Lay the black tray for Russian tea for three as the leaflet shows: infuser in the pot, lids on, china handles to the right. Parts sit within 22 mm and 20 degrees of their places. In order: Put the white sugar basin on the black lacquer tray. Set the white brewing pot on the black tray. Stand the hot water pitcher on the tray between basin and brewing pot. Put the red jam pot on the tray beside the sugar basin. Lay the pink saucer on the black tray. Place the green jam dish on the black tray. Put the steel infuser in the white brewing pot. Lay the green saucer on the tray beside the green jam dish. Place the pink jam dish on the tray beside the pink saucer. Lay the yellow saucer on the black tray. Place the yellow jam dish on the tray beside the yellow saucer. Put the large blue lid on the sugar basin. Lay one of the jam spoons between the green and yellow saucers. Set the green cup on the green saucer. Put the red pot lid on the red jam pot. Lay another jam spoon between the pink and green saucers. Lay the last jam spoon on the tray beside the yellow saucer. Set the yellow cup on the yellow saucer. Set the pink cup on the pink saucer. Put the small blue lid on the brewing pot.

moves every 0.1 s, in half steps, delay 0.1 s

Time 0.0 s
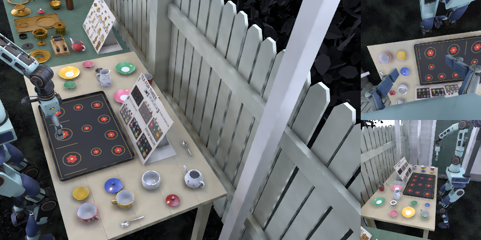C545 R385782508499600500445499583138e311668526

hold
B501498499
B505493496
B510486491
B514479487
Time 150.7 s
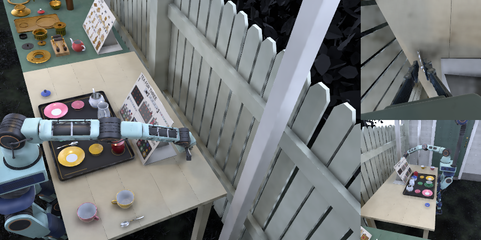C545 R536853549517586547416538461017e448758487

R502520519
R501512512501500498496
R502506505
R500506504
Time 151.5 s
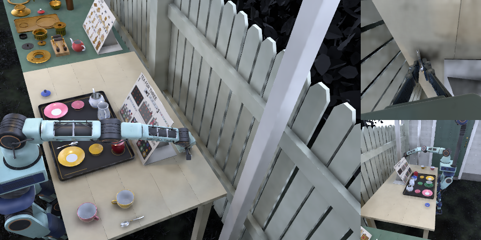C545 R536856552518586548417539461007e448762490

R500502500
hold
hold
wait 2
Re498496517
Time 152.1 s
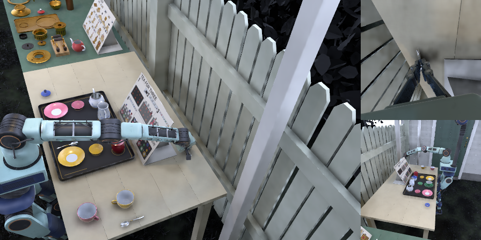C545 R536856553518586548417539461006e448762490

R500502500
Re499494526
R499502502e498492528
Re497494525
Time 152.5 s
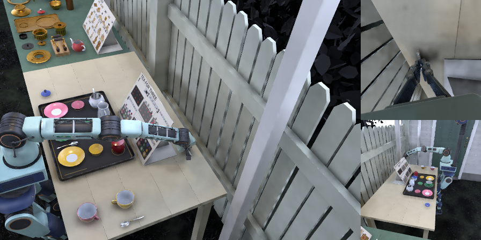C545 R536856552518586548416539461006e447761493

Re496496527
R499502502e496500527
Re497500525
R499500502e497500525
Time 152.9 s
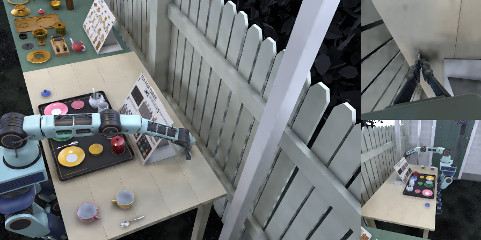C545 R536856552518586548416539461006e446760500

R498494495
R499484488
R500472467
R502460445
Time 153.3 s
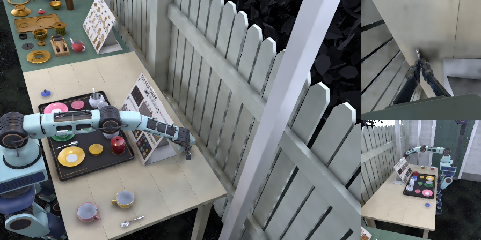C545 R536854551518586548416539461006e446754500

R498460417498498504500
R491466394497498505500
R475466386496502509500e497438454
R456460388493506514500
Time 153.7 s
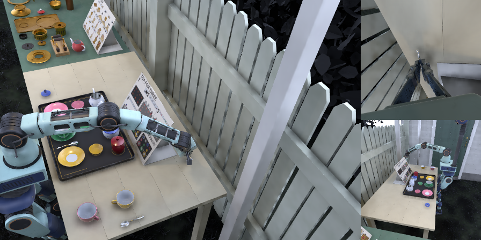C545 R535846531516587547416537461006e446741490

R438454399490510520500
R424450408491514523500
R407450422492516525500
R396448439491518527500e459412502
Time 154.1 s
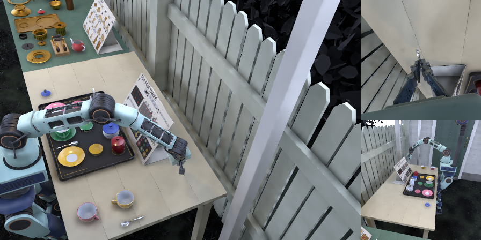C545 R520836510509591541408524467006e441721484

R388452462491520527500e450412516
R381456485495520524500e446418521
R375462506496522522500
R376468527497524521500
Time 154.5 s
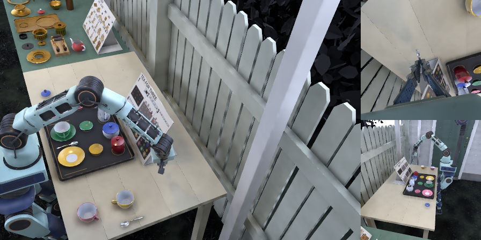C545 R499827503500593537402509480006e432706487

R383474546498528514500
R383478559501530507500
R387482570501530503500
R394486573501530503500
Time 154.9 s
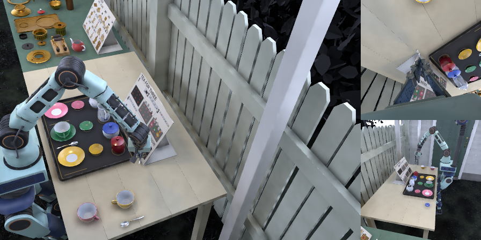C545 R470821513501593536400500503006e411686492

R399488580501532503500
R401490586499532502500
R404492589499532502500e429470528
R405494592501532503500e435476529
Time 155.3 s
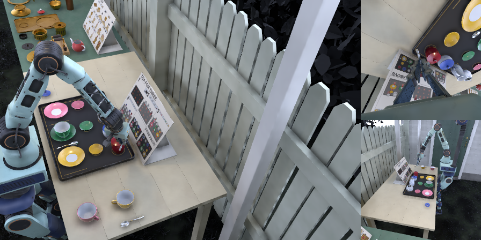C545 R448818531509593535404500527006e395678496

R406498590501532503500
R407500588502532501500
R416502577502526501500
R429502564502522501500
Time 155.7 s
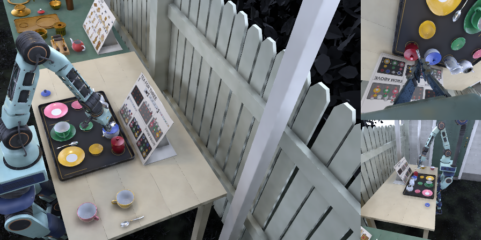C545 R431818548516593532412499548006e386675500

R437502556502520501500e466500530
R433504557502520501500e457502539
R421506562502520501500e466504539
R412510562501524503500
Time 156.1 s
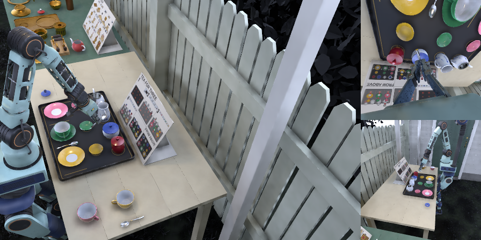C545 R416819560522593529421499561006e378675507

R403512562501526503500
R392518563499526502500
R384522562500524500500
R383528555502524501500
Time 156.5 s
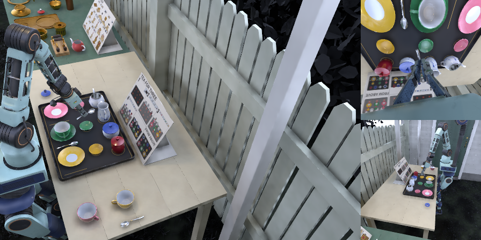C545 R395822574526593524434499575006e373678517

R384536547501522503500
R387546541501522503500e449548573
R396558537502520501500
R408566529502514501500
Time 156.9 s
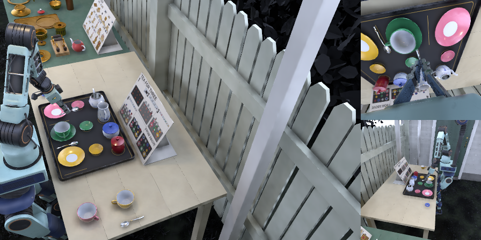C545 R371830584530593519449499586006e364686533

R435566520502508501500
R459558511
R478544505
R492528503
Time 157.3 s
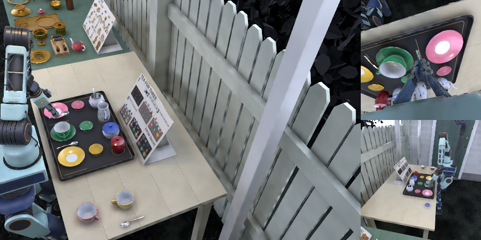C545 R355845589532593517455499589006e353700547

hold
R500502500
R498500499
hold
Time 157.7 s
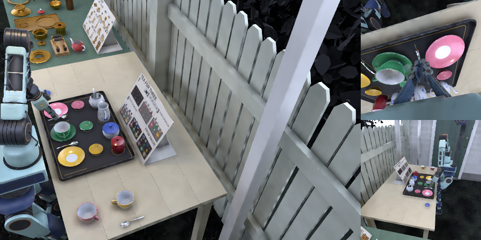C545 R355847589532593518455498589006e352701548

hold
R504508495498500499500
R509516491496502498500
R508526493496502500500
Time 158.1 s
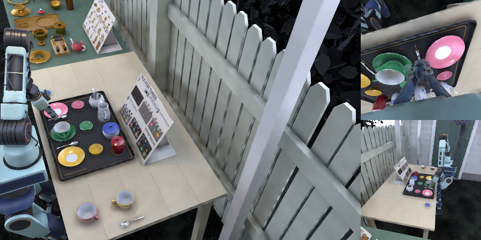C545 R355848588532593517455499589006e352703549

R504528497496500500500
R503524499498500499500
R500514500500500500510
R498506499500500500509e488504501
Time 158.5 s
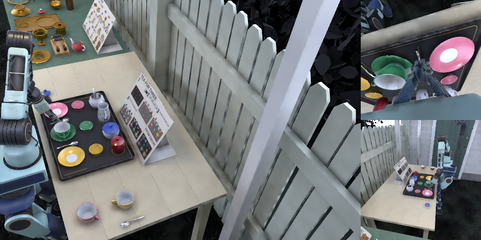C545 R356853588533593514456502590006e352706552

hold
hold
hold
hold
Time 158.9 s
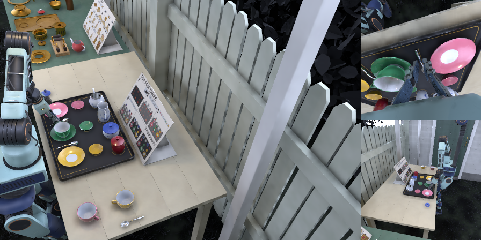C545 R356854588533593514456502590015e351707552

R500488500
R503474499
R508452497
R518434495502500501511
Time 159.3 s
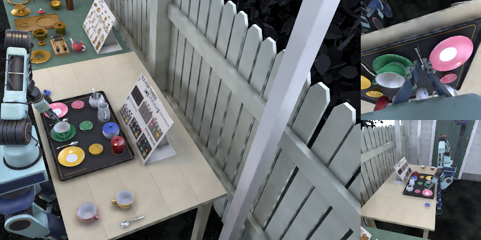C545 R356848587533593515456502590015e353702549

R540422490
R567422481
R592436471501500503500
R609450462
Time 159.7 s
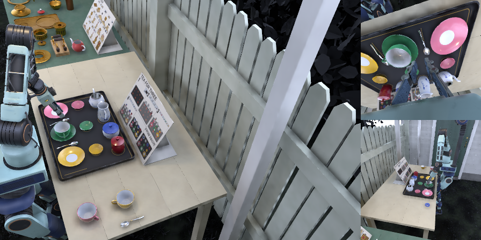C545 R369832584531594516456499590026e363689535

R619462451502500501500
R620472444502500501500e536464439
R617480436502500501500e529470445
R613484430502500501500
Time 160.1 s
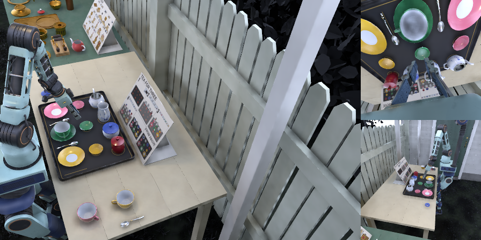C545 R392826574530594518456497590026e370682525

R608490423504500502500
R605494420504500502500
R593496418501500503500
R585496421501500503500
